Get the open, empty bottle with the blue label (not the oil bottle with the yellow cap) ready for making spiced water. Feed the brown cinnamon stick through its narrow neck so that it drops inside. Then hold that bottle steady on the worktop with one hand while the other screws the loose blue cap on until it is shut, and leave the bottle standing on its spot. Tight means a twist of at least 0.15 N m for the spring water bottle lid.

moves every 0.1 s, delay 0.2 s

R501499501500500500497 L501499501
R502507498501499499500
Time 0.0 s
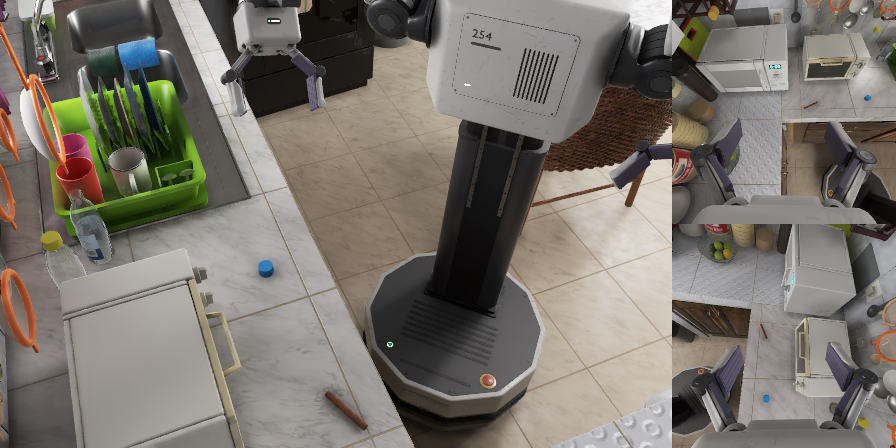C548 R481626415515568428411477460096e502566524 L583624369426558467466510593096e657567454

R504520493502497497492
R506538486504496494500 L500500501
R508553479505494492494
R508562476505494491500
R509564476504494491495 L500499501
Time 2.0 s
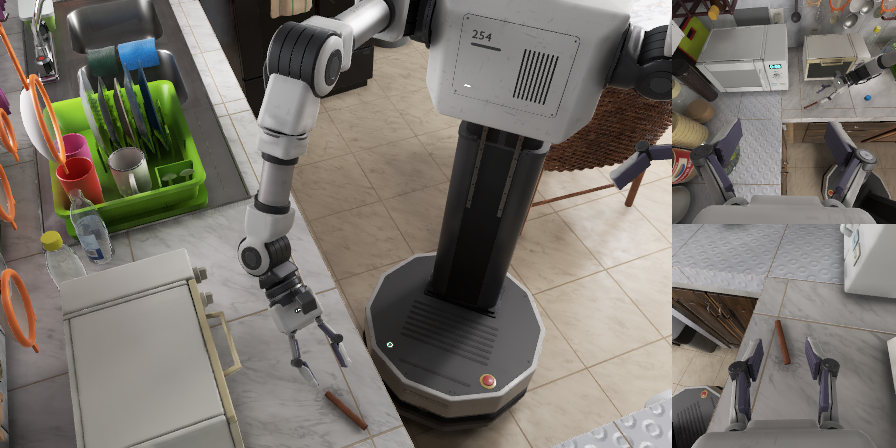C548 R496732380546558433417501444052e489632456 L583624368426559467466510593096e657567455

hold
hold
hold
hold
hold
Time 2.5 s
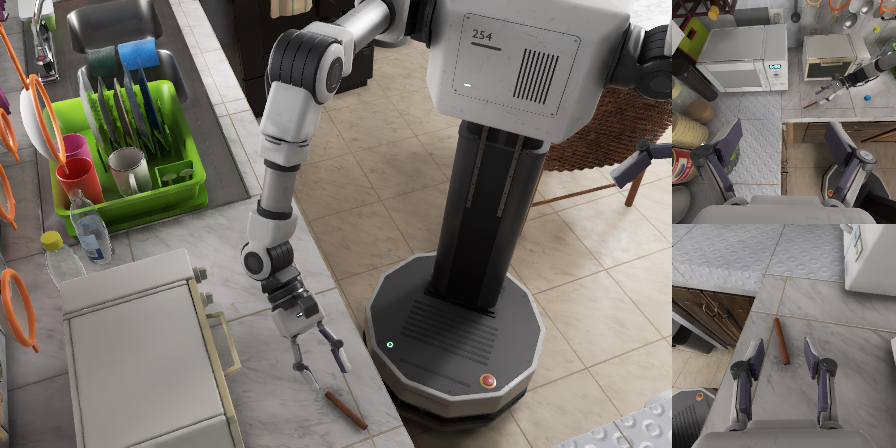C548 R496733380546558432417500444049e489635455 L583624369426558467466510593096e657567455

hold
hold
hold
R501498502
hold
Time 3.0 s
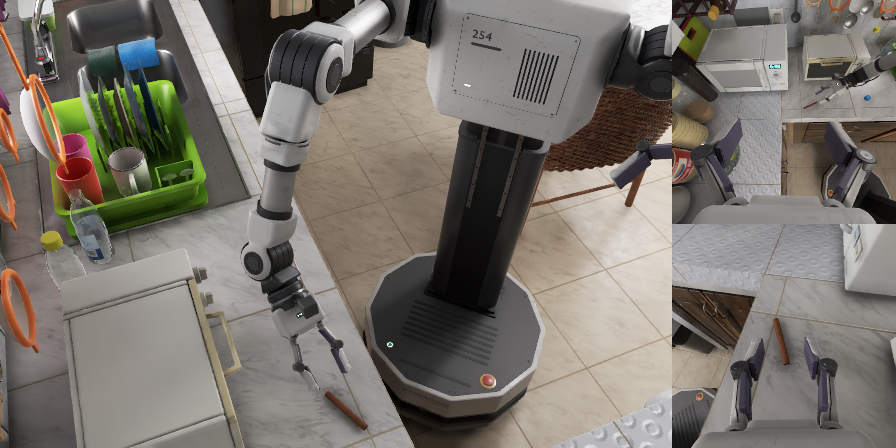C548 R496733380546558432417500444049e489635455 L583624369426559467466510593096e657567455

R500498502
R500499502
hold
hold
R502509499499500500494
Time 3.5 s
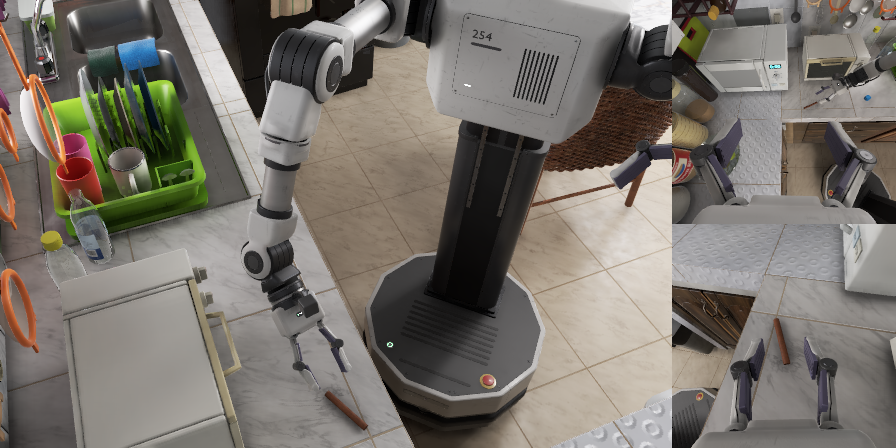C548 R496733380546558432417500444049e489634455 L583624369426559467466510593096e657567455

R505519496499500500488
R506526495
R505525495
R503521498
R502516500
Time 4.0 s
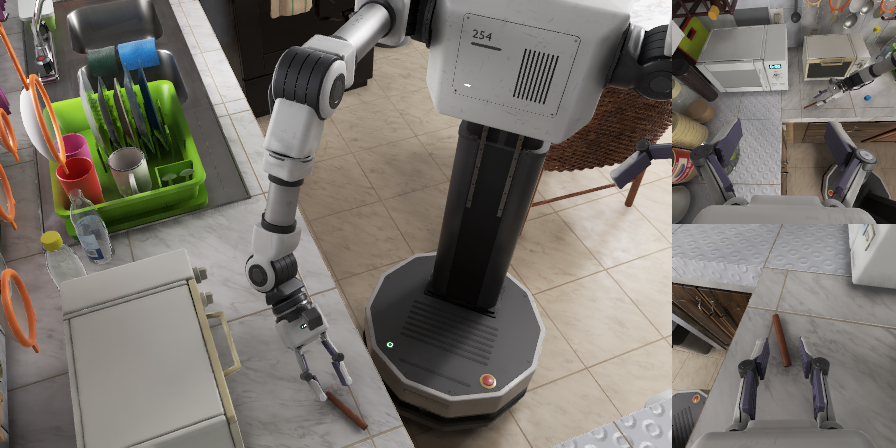C548 R498740378546557432417500444037e490641453 L583624369426559467466510593096e657567455

R500508501
hold
R500500502
R500500502500500500471
hold
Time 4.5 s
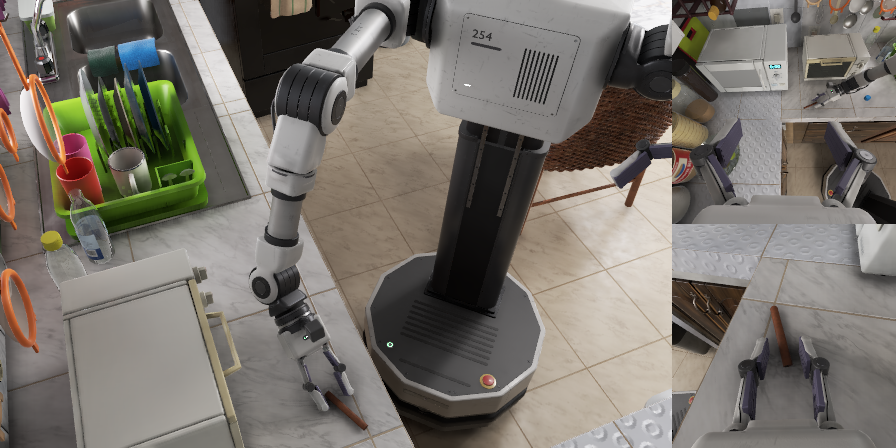C548 R498746377546557432417500444037e490648452 L584624369426558467466510593096e657567455

hold
hold
hold
hold
R500487500500499501497 L495506501496505497500
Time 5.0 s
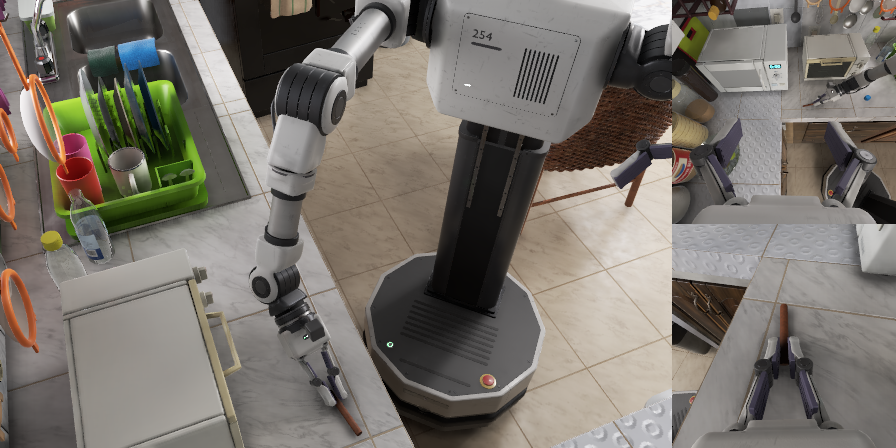C548 R498746378546557432417500444010e490648452 L584624369426558467466510593096e657567455

R500472499498497503500 L490513501492510493500
R501453497493488511500 L484522501488517489500
R502442496489478519500 L480527502485522486500
R500432496486472525500 L476533502482527485500
R496433499485471527500 L474535502481530485500
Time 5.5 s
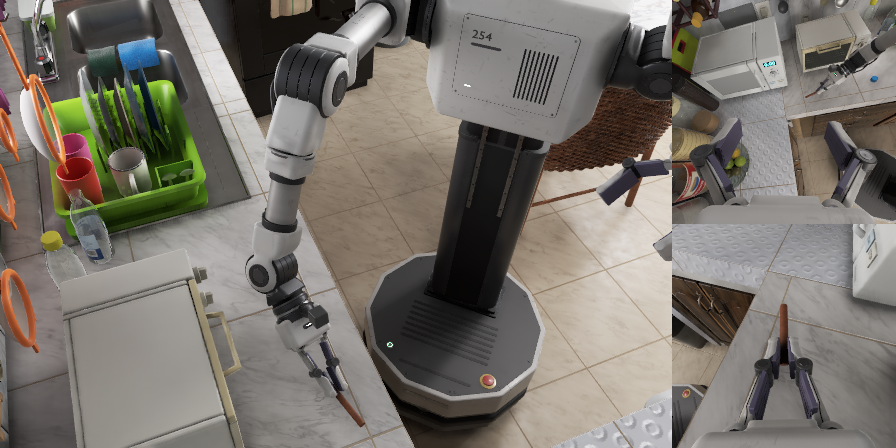C548 R498734376547558433424489436009e491639453 L579630368428563472484525596096e652568452

R485436507485471528500 L473537502480532486500
R473444517486472527500 L473536502480533488500
R460457528489476524500 L472536504481533490500
R451470535491480521500 L471535504481534492500
R447479539492483518500 L471535504481534494500
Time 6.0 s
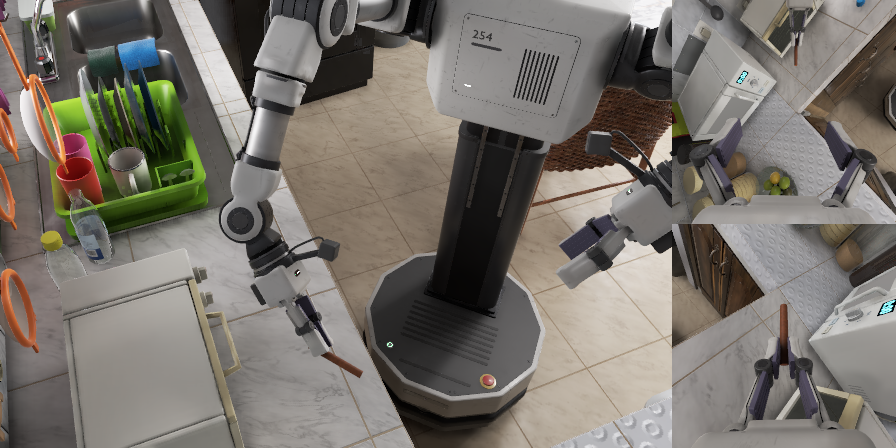C548 R491703379549565442476446419009e491615462 L566649368433573486541552575096e633573442

R446483541493485516500 L472536503481535496500
R446484542493486515500 L472537504481536498500
R445484541492486516500 L472537504481536499500
R446485540491486517500 L473536505481535501500
R446484541491486518500 L473536505482536503500
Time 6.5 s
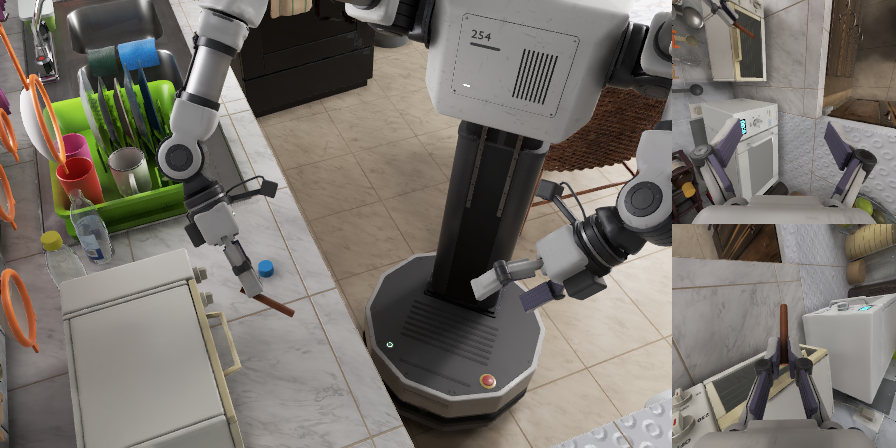C548 R464693399544571445515433427009e473605481 L550668370436577502576563518096e615583432

R446484541491486519500 L473536506482536506500
R447484540492487519500 L473535506482535508500
R446484540491488520500 L473535507481535510500
R446484540492488521500 L473535507481534511500
R446485541492488522500 L473535508481534513500
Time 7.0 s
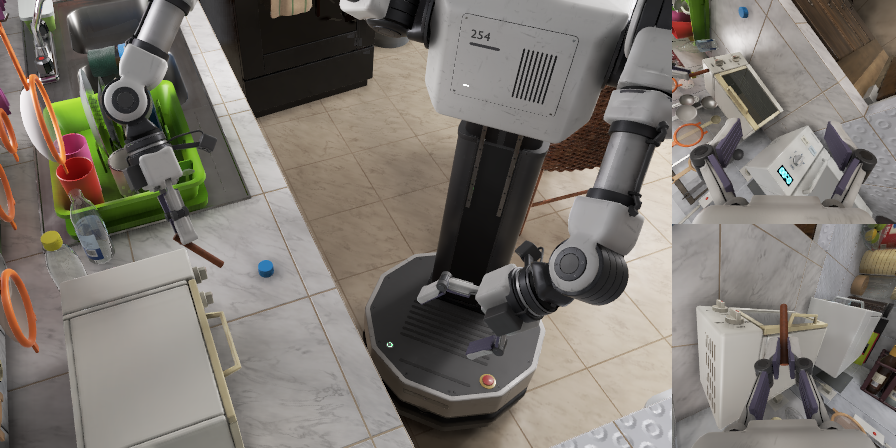C548 R437686418535574442551433446009e458604504 L535686372436575518561563452096e602600423

R445484541493489523500 L473535509481534515500
R446485540494490524500 L474534510480532517500
R446484540495491525500 L475533510480531518500
R446485541496491526500 L476533511480530520500
R447489542499491526500 L477532512480529521500
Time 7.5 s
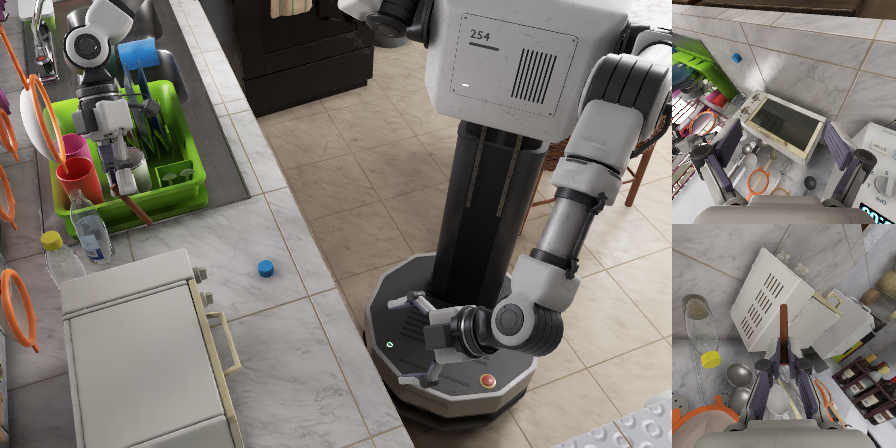C548 R410679438518576437582453467009e449608527 L521704377434568533506548412096e592620416

R450501543503491525500 L479531512480526522500
R455512543506492523500 L482528511482523521500
R465517536507494518500 L487522509486517518500
R476515528507496513500 L492515507490512513500
R490508516505498507500 L497506504494505507500
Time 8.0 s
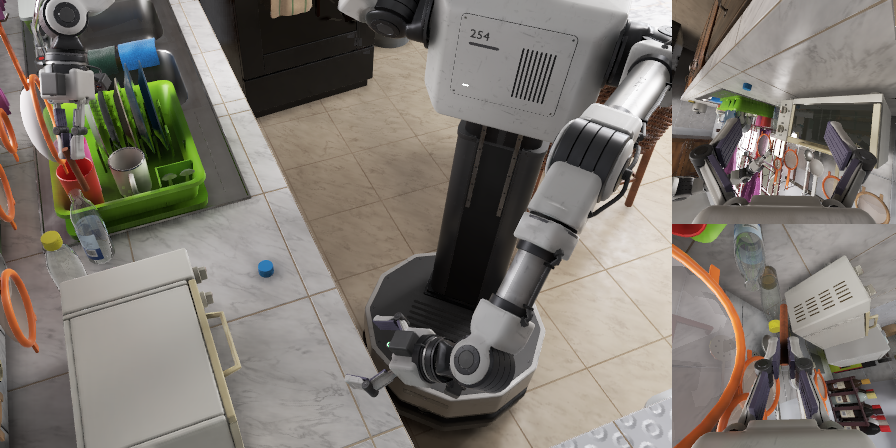C548 R384679458496579439598490482009e444616543 L509720382430556545452510413096e587644412

hold
L503499501500500501500
R502499502500500501500
hold
hold
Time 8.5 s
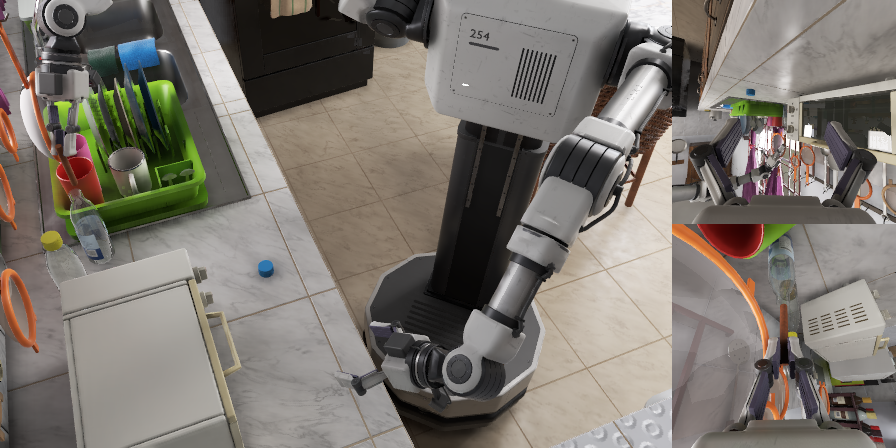C548 R380682463492582443599499484009e443619545 L507723384429553546445500416096e586651412

hold
hold
R505497501 L503497502
R506497501 L504497502
hold
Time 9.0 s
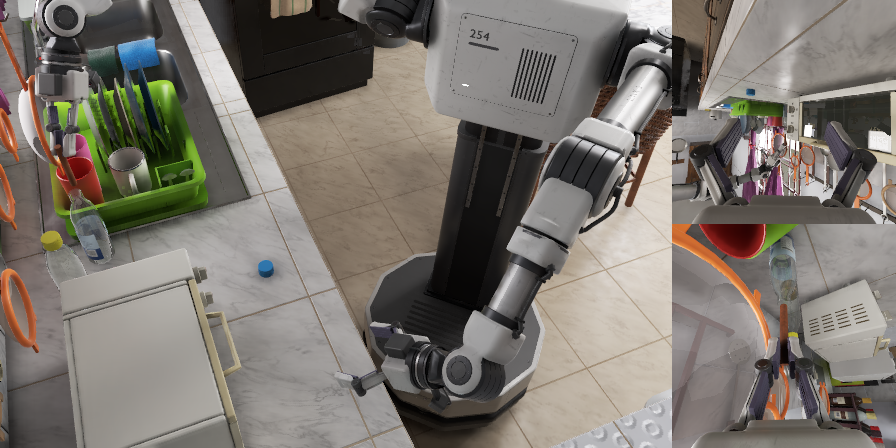C548 R380682463491582443599500484009e443619545 L507723384429553546445500416096e586651412

hold
hold
R511500501500508500500
R519499499501518500500
R521498498500526500500
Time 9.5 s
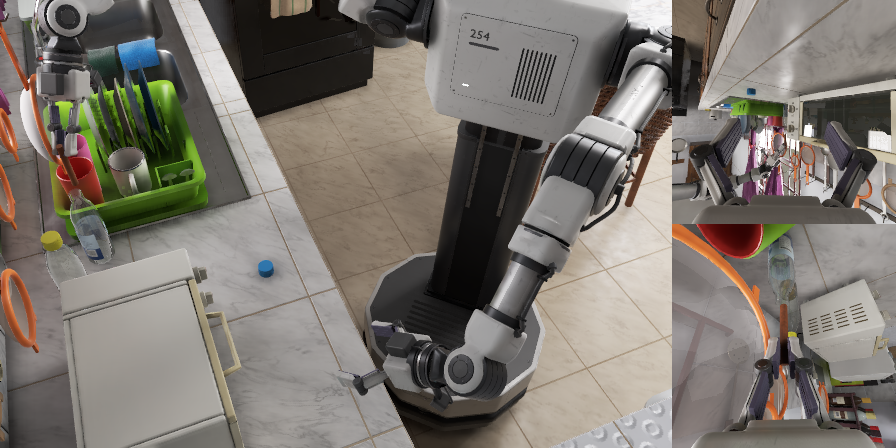C548 R380682463491582443599500484009e443619546 L508723384429553546445500416096e586650412

R517497498500531500500
R511498497500536500500
R507498496500539500500
R505499496500541500500
R504499496499541500500
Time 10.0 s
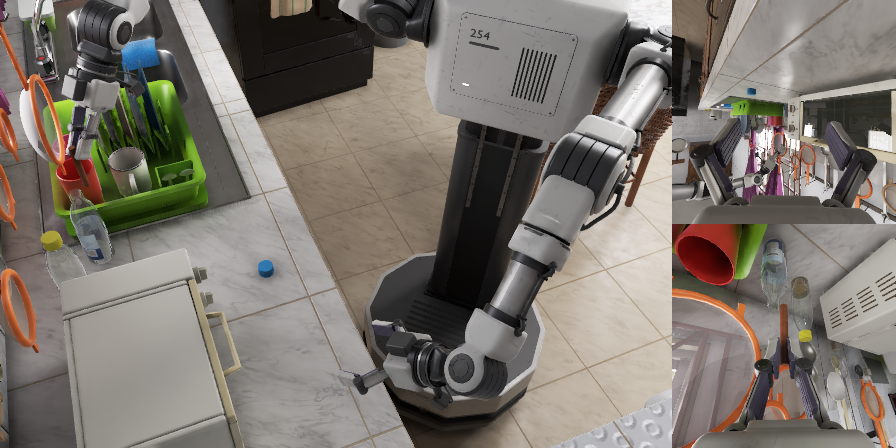C548 R387682462464582456578500437009e445616553 L508722384429553546445500416096e586650412

R502498497499538500500
R500498497500536500500
R499498498500530500500
R498499498500524500500
R499499500500514500500
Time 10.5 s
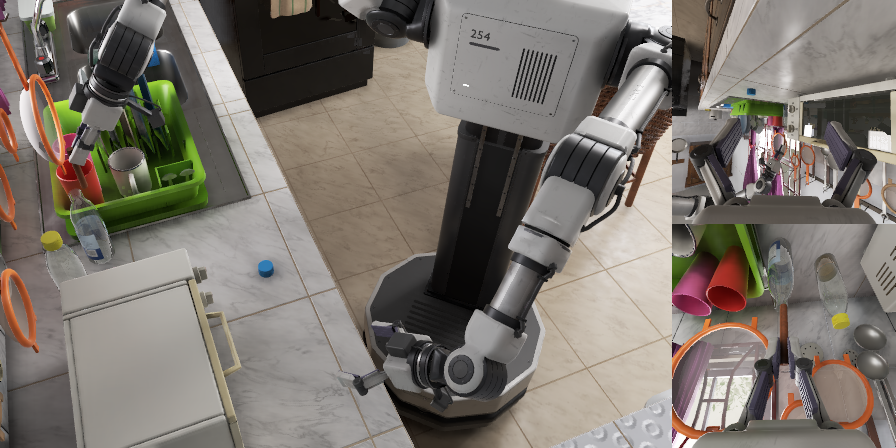C548 R387682459444582487524500403009e452603532 L508723384429553546445500416096e586650412

hold
hold
hold
hold
R500501501499500509500
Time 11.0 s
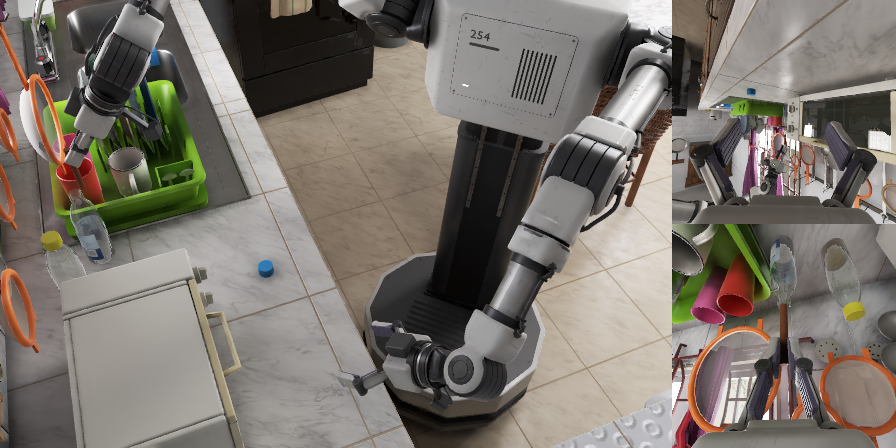C548 R387682459443582496507500400009e454601522 L508723384429553546445500416096e586650412

R498503500498500516500
R499506500498500514500
R500507501
R500509501500500499500
R498510501501500495500
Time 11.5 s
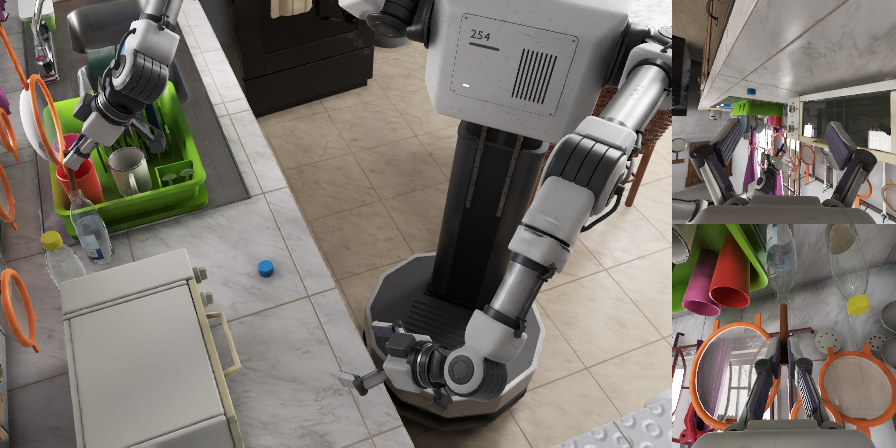C548 R386684458431572495507499400009e454602522 L508723384429553546445500416096e586650412

R496514500501500491500
R495517500501500490500
R496518500500500492500
R498518501500500494500
R501511501
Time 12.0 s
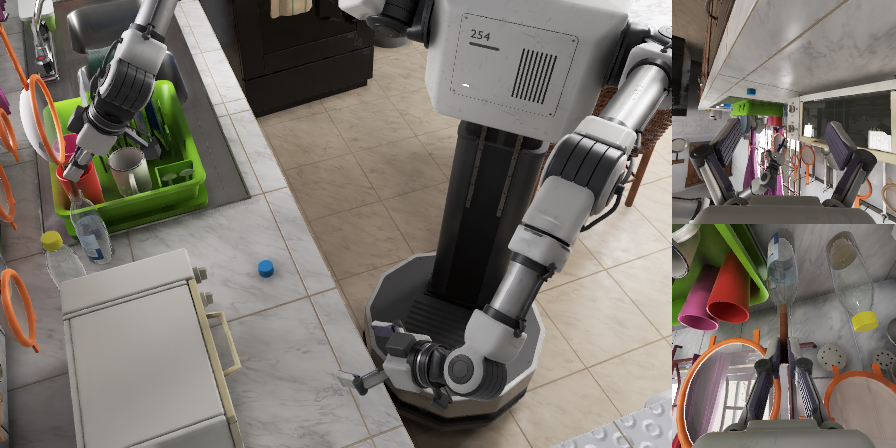C548 R383691458440580496507500400009e452605518 L508723384429553546445500416096e586650412

R502503502
hold
hold
hold
R502499500500500500531
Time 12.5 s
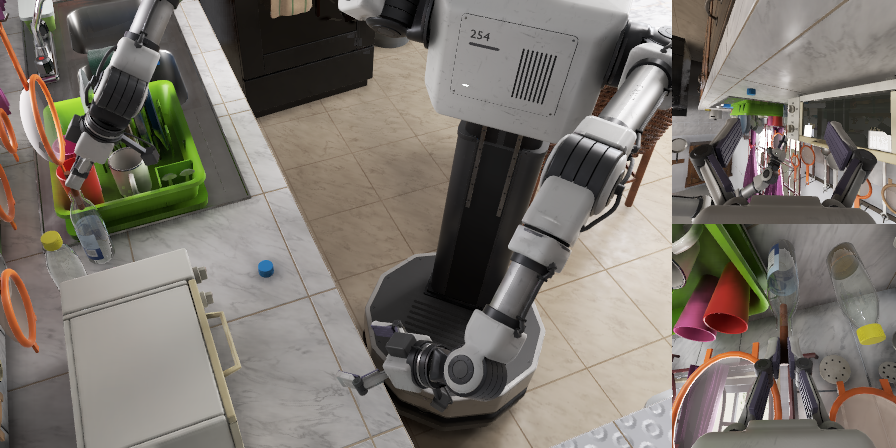C548 R382696458443582496507500400009e451608517 L508723384429553546445500416096e586650412

hold
hold
hold
R500504502
R497514501
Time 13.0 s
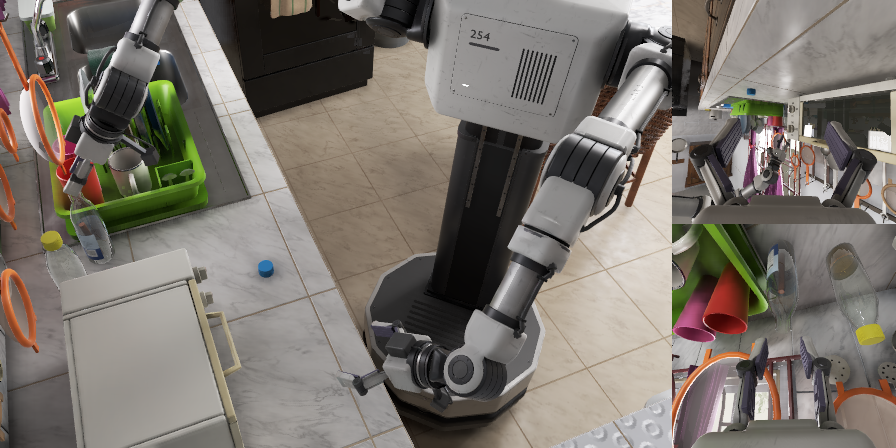C548 R383696458443582496507500400040e451608516 L508723384429553546445500416096e586650412

R494522500
R494523499
R496517500500500500478
R499508501
hold
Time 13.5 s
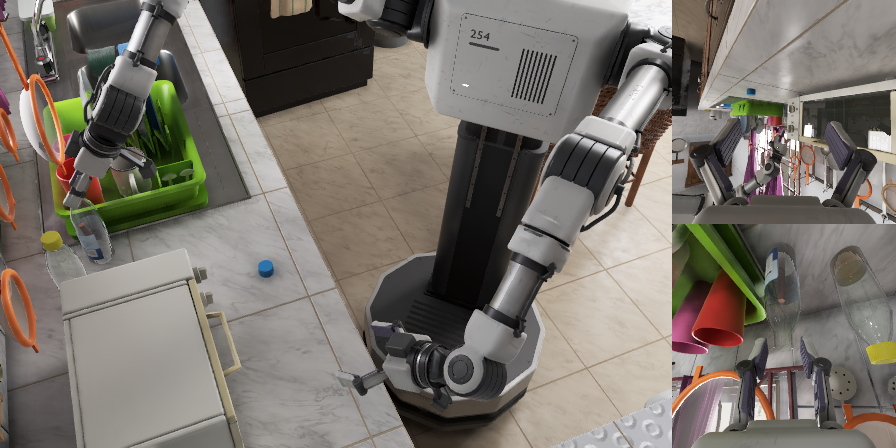C548 R380705458443582496507500400040e450613513 L508723384429553546445500416096e586650412

hold
hold
R502498501500500501494
R503493501
R505482501500499500500
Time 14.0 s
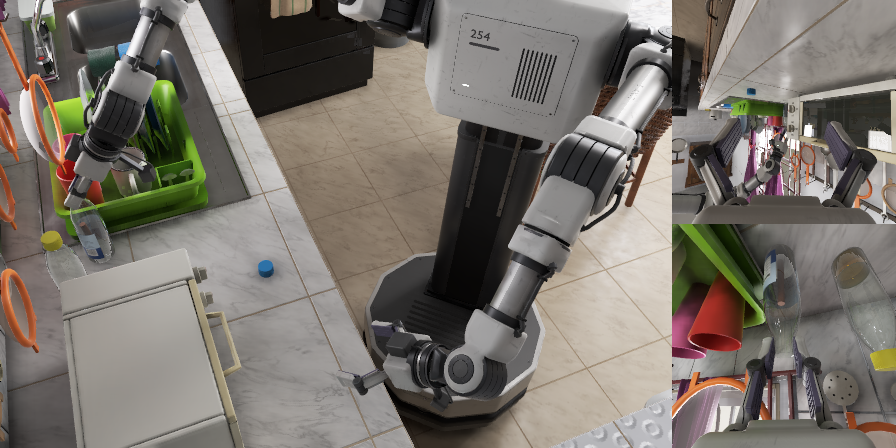C548 R379706458443582496507500400023e449614512 L508722384429553546445500416096e586650412

R512478501500488500500
R524483499500469500500
R533492498500454500500
R537497498500450500500
R535499498499453500500
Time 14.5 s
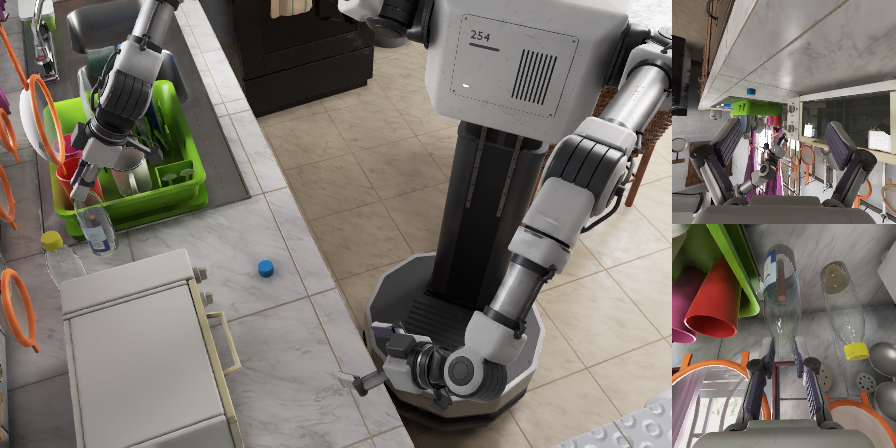C548 R383700457444582486525500403023e449610522 L508723383429553546445500416096e586650412

R531499497499460500500
R527499497500465500500
R526499497500469500500
R529499498500470500500
R535499498500469500500
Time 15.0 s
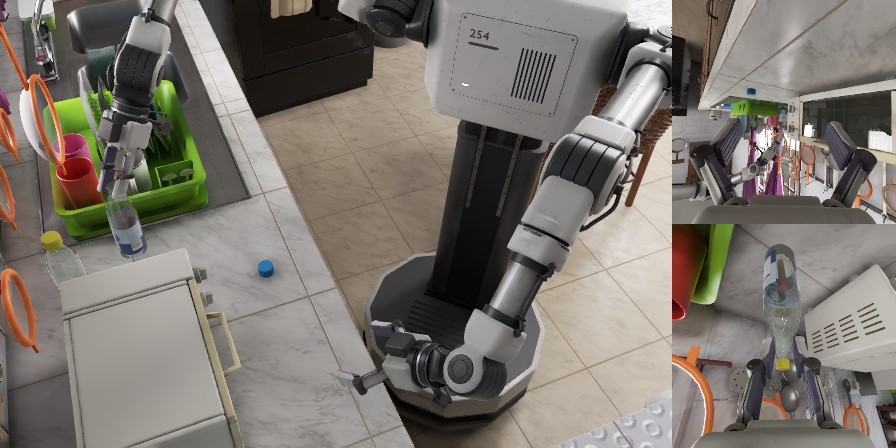C548 R400699455471582450587500450023e444618547 L508723384429553546445500416096e586650412

R544499497500467500500
R556498495500465500500
R561498494500465500500
R560498493500466499500
R554499492500469499500
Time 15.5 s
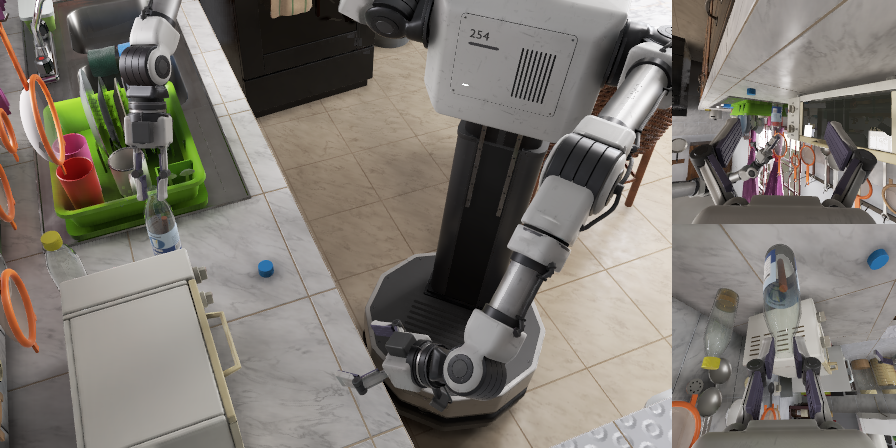C548 R420699452502582443600501504023e443621552 L508723384429553546445500416096e586650412

R546499491500473499500
R542499490500475500500
R538498488500476500500
R539498483500480500500
R541499477500485500500
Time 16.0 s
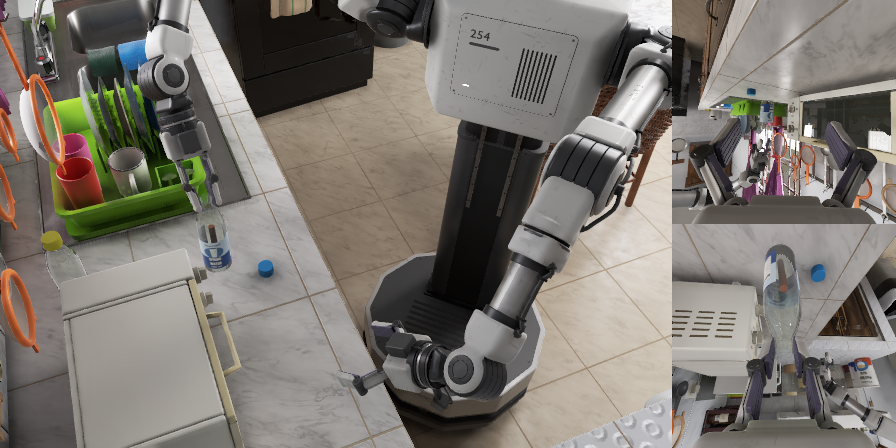C548 R444699447529582451586500551023e447611539 L508723384429553546445500416096e586650412

R542499471500490500500
R541499466499491499500
R540498461499492499500
R539499456499492499500
R539499453500491500500
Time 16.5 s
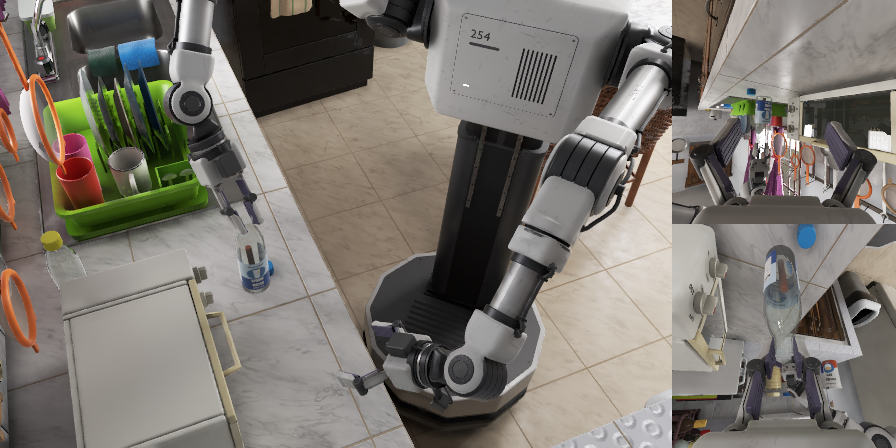C548 R463699433540582459572500569023e458599512 L508723384429553546445500416096e586650412

R540499452499491500500
R541499452499491500500
R542499452499491499500
R540499454499492499500
R537499457499492499500
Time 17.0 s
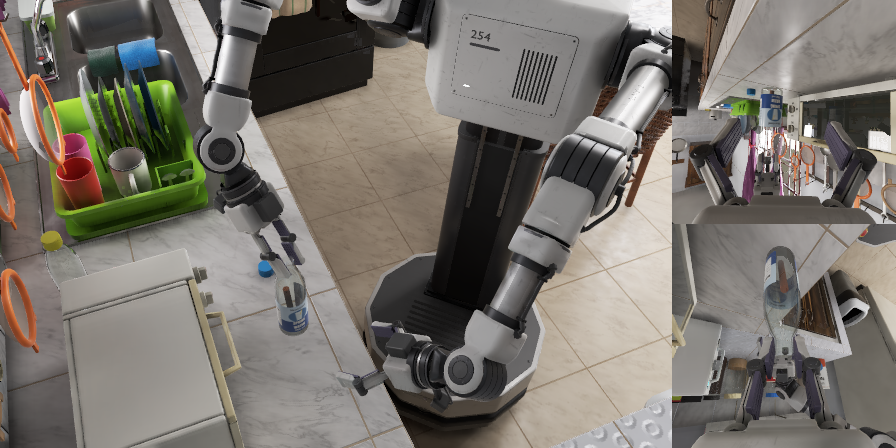C548 R482699409545582466560500580023e480598482 L508723384429553546445500416096e586650412

R529504466499494500500
R518512480499497500500
R509516492
R503514498
R501509500
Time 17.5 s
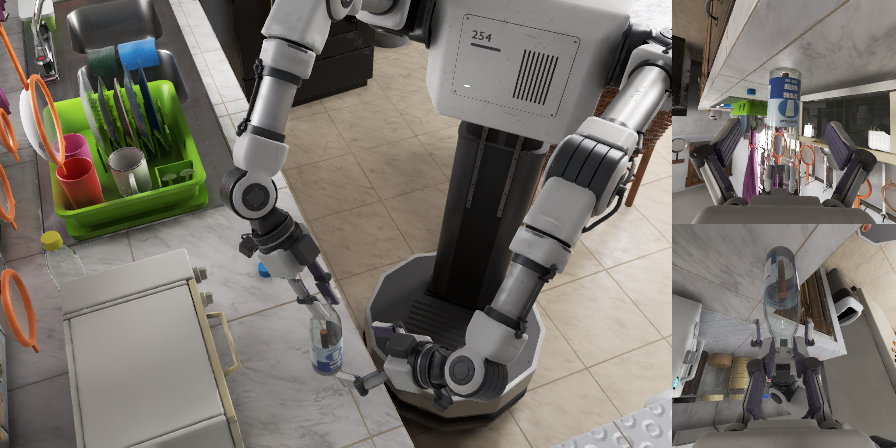C548 R495702392549582470552500586023e494606465 L508723383429553546445500416096e586650412

R501504501
hold
R502499501500499500500
hold
hold
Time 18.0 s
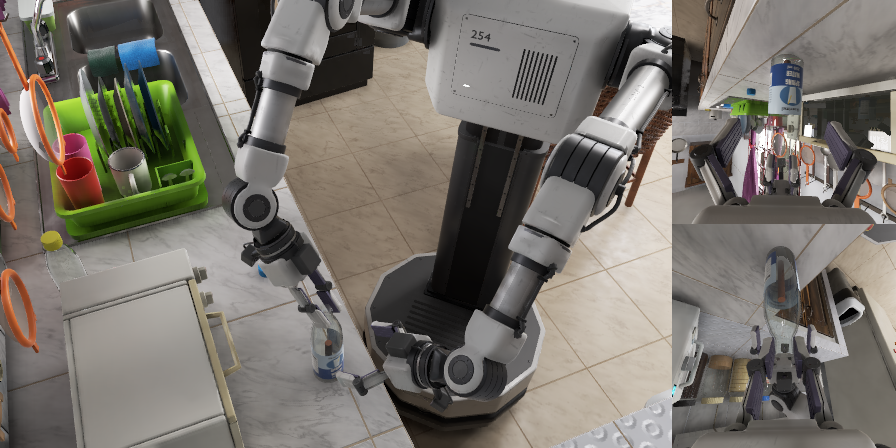C548 R495706392549582470552500585023e494609463 L508723384429553546445500416096e586650412

hold
hold
R501499501
R500499501
hold
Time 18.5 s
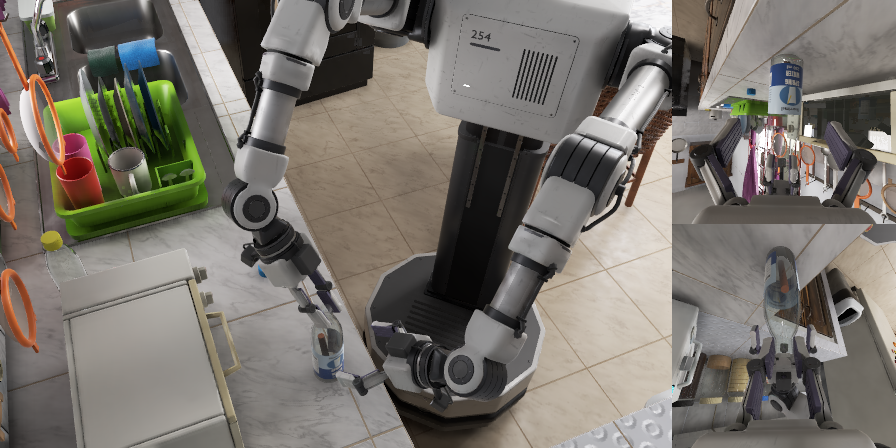C548 R495706392549582470551500586023e494609463 L508723384429553546445500416096e586650412

hold
hold
R502500501500500500521
hold
hold
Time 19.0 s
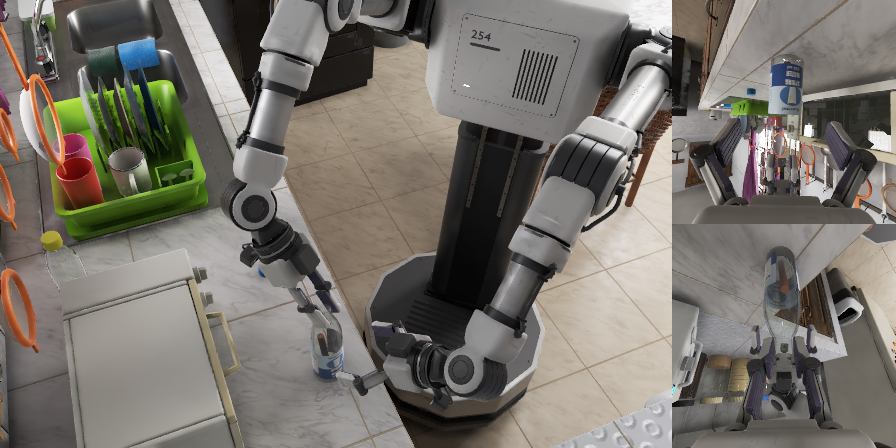C548 R495706392549582470551500586023e494609463 L508723384429553546445500416096e586650412

hold
R500492502 L497503505500500500489
R498481503 L488510510
R493474510499497504500 L481517514500500500477
R485475521498491511500 L477519516
